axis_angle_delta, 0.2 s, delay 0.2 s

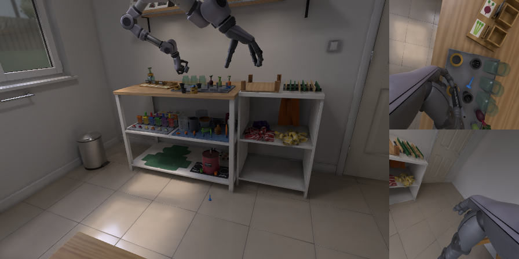R 355 -517 1131, 0 0 -100, 100 0 0, 96, tips 15 -12 123, 26 105 124, 5 106 125, -16 106 122, -40 102 103. L 147 391 1035, 79 39 -47, 46 12 88, 27, tips 15 -18 109, 23 -75 110, 5 -45 64, -12 -42 58, -28 -39 52. Base. Camera 131 -1343 1206, 3 93 -37, 100 -5 -6

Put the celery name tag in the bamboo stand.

right position: -0.1 0.0 0.0
left position: 0.0 0.0 0.0; rotation: 0.21 0.87 0.44 0.1; gripper: 1.2; thumb: 0.1 -0.4 -0.1; index: 0.0 0.4 -0.1; middle: 0.0 0.0 0.0; ring: 0.0 0.0 0.0; little: 0.0 0.0 0.0
base: 4.2 4.6 13.1
